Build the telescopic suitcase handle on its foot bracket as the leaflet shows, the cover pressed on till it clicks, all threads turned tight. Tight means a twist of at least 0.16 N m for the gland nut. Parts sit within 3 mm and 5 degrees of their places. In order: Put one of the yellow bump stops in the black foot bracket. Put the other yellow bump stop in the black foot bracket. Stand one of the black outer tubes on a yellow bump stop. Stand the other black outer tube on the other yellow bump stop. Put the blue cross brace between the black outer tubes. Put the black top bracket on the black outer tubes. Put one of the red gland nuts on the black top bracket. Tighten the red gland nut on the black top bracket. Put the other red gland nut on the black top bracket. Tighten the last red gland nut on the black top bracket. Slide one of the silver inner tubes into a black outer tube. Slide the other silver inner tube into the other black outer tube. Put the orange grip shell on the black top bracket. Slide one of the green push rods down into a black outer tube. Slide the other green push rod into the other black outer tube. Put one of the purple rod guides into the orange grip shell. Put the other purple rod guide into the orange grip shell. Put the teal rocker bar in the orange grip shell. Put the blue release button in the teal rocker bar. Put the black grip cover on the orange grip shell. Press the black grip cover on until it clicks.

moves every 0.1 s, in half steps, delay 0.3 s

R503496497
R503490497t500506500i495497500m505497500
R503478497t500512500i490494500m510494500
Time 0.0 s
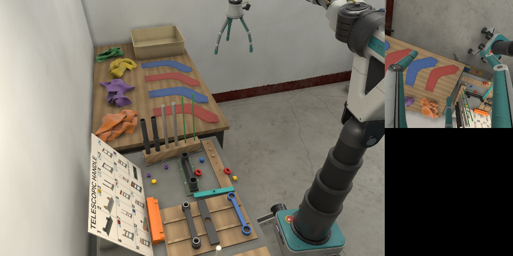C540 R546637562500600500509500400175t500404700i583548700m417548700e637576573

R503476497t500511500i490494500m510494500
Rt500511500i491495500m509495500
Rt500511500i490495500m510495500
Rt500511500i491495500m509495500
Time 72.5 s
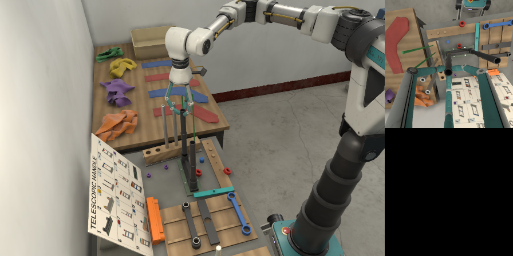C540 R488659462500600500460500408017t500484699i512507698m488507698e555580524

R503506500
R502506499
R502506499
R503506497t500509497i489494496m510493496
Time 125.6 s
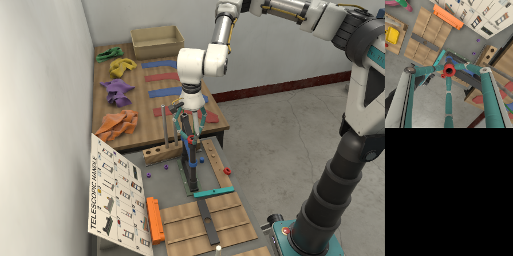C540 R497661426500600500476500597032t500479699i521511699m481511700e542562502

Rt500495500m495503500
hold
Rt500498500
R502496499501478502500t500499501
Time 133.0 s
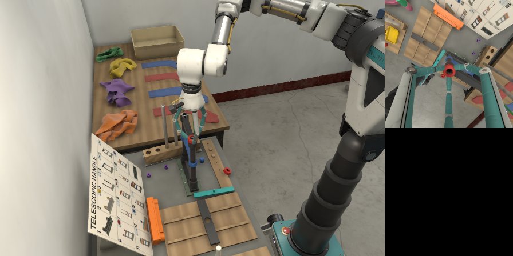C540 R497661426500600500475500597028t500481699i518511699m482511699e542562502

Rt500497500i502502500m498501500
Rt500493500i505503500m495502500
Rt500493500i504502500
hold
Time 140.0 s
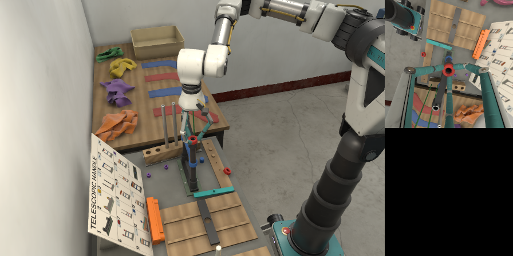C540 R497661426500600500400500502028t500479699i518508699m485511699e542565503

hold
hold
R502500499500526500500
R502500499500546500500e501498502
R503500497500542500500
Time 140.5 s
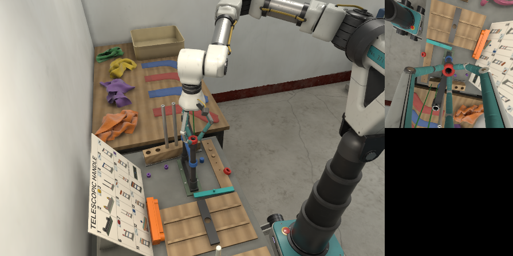C540 R497661426500600500400500502027t500479699i518509698m484511699e542565503

Ri478497494m514481493
Rt500512497i477497493m516484493
R502500499500504500500
hold
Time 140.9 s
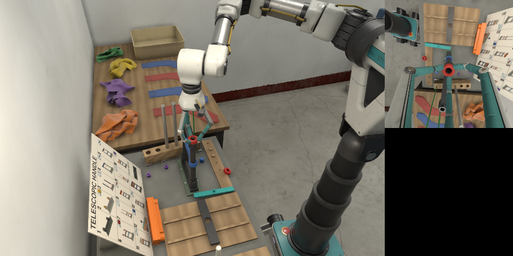C540 R497661426500600500402500521027t500480698i519509698m483509699e542565503

hold
R503500497500526500500t500511497i476498493m516485493
R503500497500546500500
R503500497500542500500
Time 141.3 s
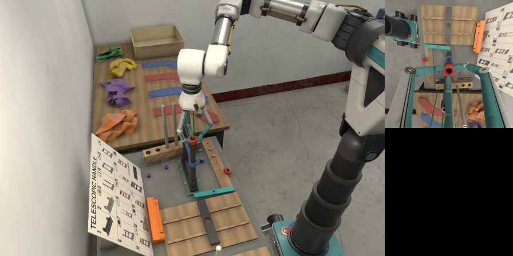C540 R497661426500600500403500524027t500480698i519509699m483509699e542565503

R503500497500524500500
Ri475500493
hold
hold
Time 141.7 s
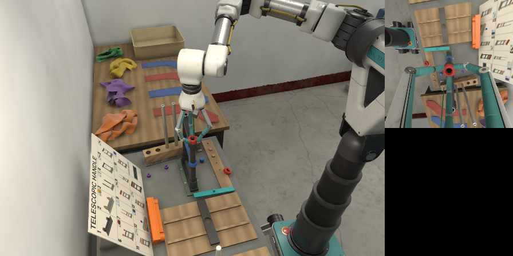C540 R497661426500600500409500541027t500480698i519508699m484511699e542565502

R502500499500526500500e501496502
R502500499500546500500i474501493m515481493
R502500499500544500500
hold
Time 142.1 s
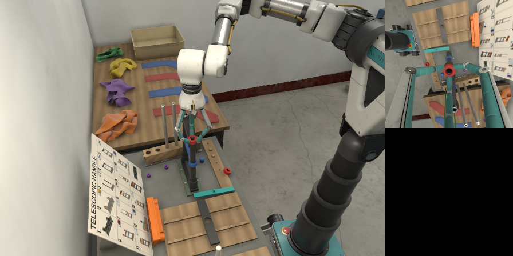C540 R497661426500600500410500544027t500480698i519508699m484511699e542565502

hold
Ri483489493m511482493
Rt501513497i501486499m507485495
Rt500509498i502490500m505491497
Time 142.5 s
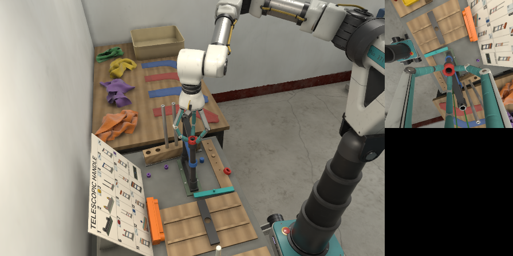C540 R497661426500600500422500562027t500478699i514516698m486510699e542564502

Rt500504499i499498500m502498500
Rt500501499i498502499m500503500
Rt500500499i498502499m499503500
Rt500499500i500501499m498502500
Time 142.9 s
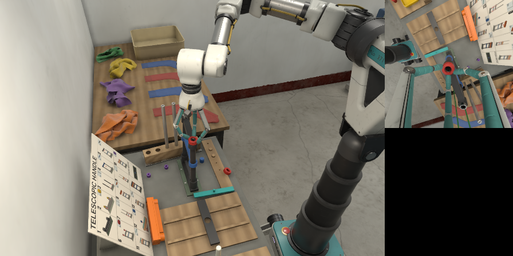C540 R498661426500600500423500563025t500476699i507516697m487506698e542564502

Rt500498500i501501499m498501500
R503496497t500494501i508502501m493503501
R503496497t500494500i514500502m491504501
Rt500497500i514497503
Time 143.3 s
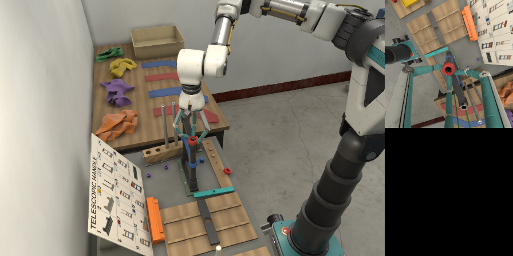C540 R497662426500600500423500563029t500475699i506519696m485510698e542564502

Rt500501500i510496502
R502498499500494500500i505497501m498501500
R503498497500462500500
R503498497500426500500t500501500i502499500e501506504
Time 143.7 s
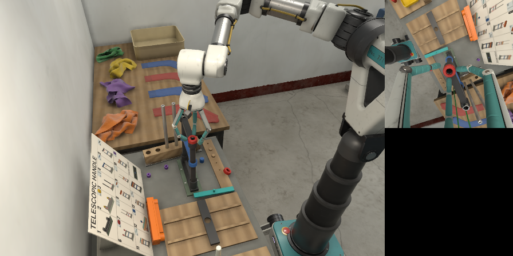C540 R498662426500600500423500563044t500469699i519518698m477514699e542564502

R503496497501402502500
R503496497501394502500
R503498497500392500500e501508504
R502500499502392499500
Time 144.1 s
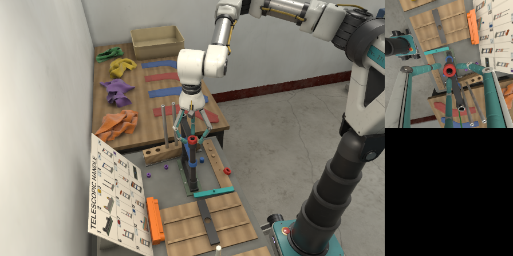C540 R498662426500600500411500546045t500471699i524515699m475515699e542565502

R502498499502392499500
R503498497500392500500e501506504
R503498497500392500500
R502498499500398500500
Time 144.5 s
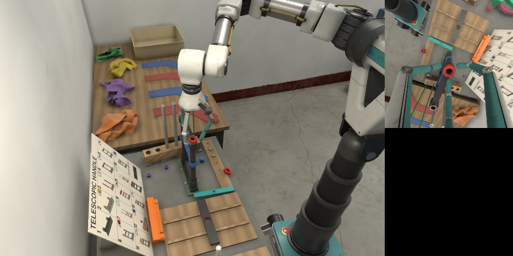C540 R497661426500600500402500481045t500471699i525514699m475515699e542566503

R503498497500430500500
R500496497500466500500
R503498497
R503498497t500502500i498499500m502499500
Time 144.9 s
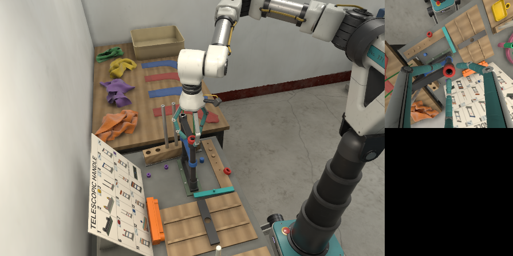C540 R498662426500600500435500424045t500471699i525514699m475515699e542567503

Rt500505500i496498500m503498500
Rm503498500
Rt500505500i496498500m503498500
Rt500504500i496498500m503498500
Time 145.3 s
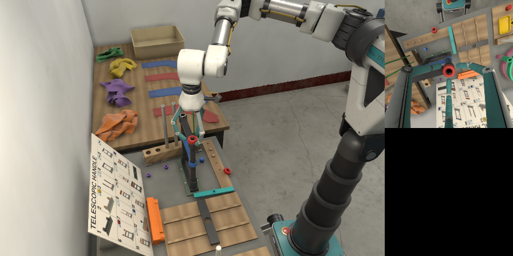C540 R497661426500600500447500415045t500472699i525514699m475515699e542567503

Rm503498500
Rt500503499i496498499m504498499
Rt500512496i486492495m515492495
Rt500520493i476486490m525486490
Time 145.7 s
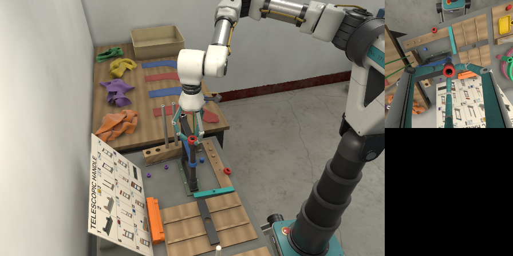C540 R497662426500600500447500415033t500478699i520511699m479512699e542567503

Rt500521493i473484489m527484489
R503498497501506502500
R502498499501544502500t500518494i474485489e501496502
R502498499500578500500i475486490m526485490
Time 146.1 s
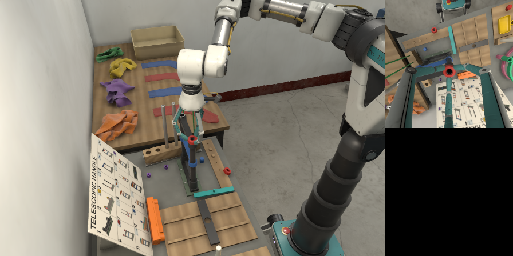C540 R497662426500600500447500415027t500482698i517510698m481511698e542567503

R503498497500570500500i474488490m525485490
R503498497500538500500t500517494i473491490m522484490
Rt500516495i472494491m518481491
Ri472496491m516479491
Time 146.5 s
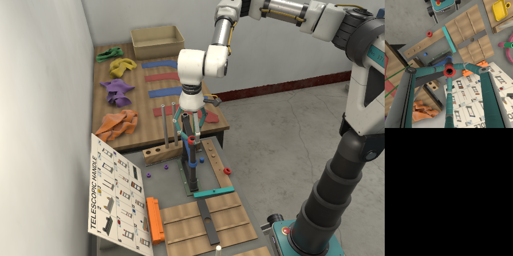C540 R497661426500600500424500435027t500482698i520507698m484513698e542567503

Rt500515495i472497491
R503498497500506500500i472498491m516478491
R504498499500526500500i471498491e503496503
R504498499500544500500t500516495i470497490m517476491
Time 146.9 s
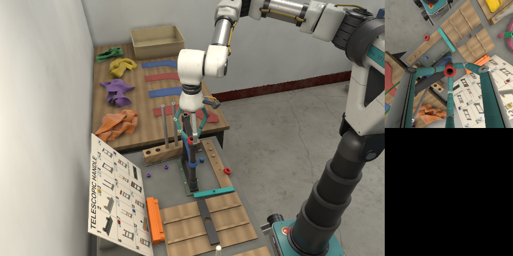C540 R497661426500600500419500442027t500482698i520506698m485514698e542567503

R503498500500540500500
Ri473501491m519473490
Rt500514496i475504492m518472490
Rt500512497i475506493m516472491
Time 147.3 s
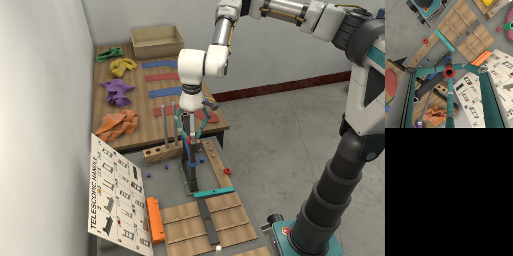C540 R497661426500600500410500456026t500483697i516505698m482516699e542566503

Rt500511497i477506493m514472491
Rt500509497i479505494m513474492
R503500500500492500500t500508498i481505495m513475493
R503500500500484500500t500506498i486503496m510482495
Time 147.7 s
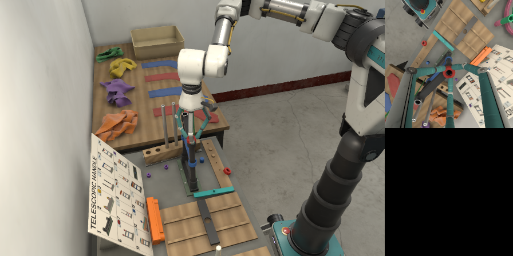C540 R497661426499600500408500461026t500484698i516505698m481516699e542566503

R504500499500486500500t500502500i495501499m504494499
Rt500499500i501500500m501501500
Ri501501500m500501500
Rt500498500i501501500m499501500
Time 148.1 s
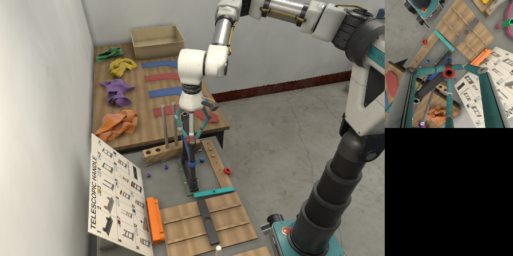C540 R497661426499600500411499455027t500483698i516506698m479515699e542566503

Rt500498500i501502500m498501500
Rt500493500i506505500m495502500
Rt500492501i508507501m494500500
Ri505506501m497498500
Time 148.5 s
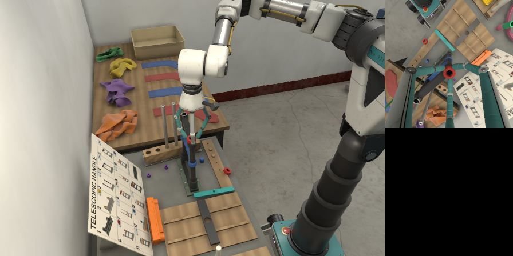C540 R498662426499600500411500454031t500481698i518506698m478517699e542566503

Rt500497501m500497500
Rt500498500m502497500
Rt500498500
hold
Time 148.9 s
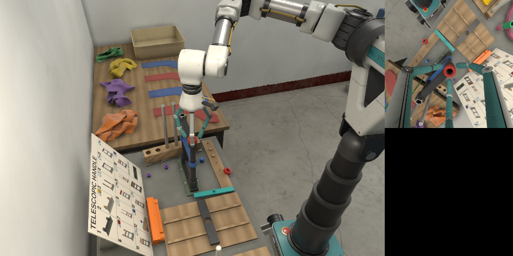C540 R497662426500600500411500454046t500473699i525514699m473517699e542567503

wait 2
R502478499500498500500i501501500
R503458497501496502500
R503426497504490505500e510458502
R507408497508482509500
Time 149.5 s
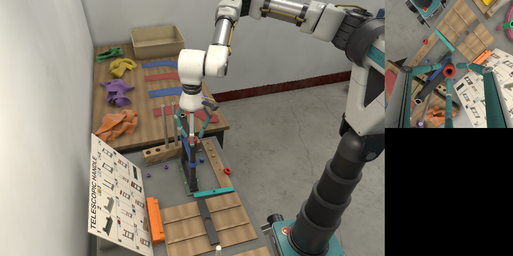C540 R497662426500600500411500454045t500471699i525514699m475515699e542567503

R513408500508476514500
R522434505508474514500
R534484514507474515500
R548532521507474515500
